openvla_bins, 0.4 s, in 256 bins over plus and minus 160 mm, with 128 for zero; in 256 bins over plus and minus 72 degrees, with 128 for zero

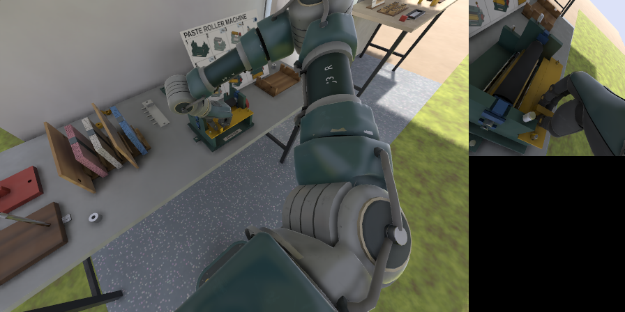R -57 -113 617, 1 52 85, 78 -53 32, 7, tips 15 34 124, 24 56 126, 7 56 125, -11 43 56, -22 42 51. Base. Head -39 57. Camera 547, 0 -55 -84

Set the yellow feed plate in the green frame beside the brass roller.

128 128 128 128 128 128 36 127 114 132 130 136 130 129 136 131 128 128 128 128 128 128 128 128 128 128 128
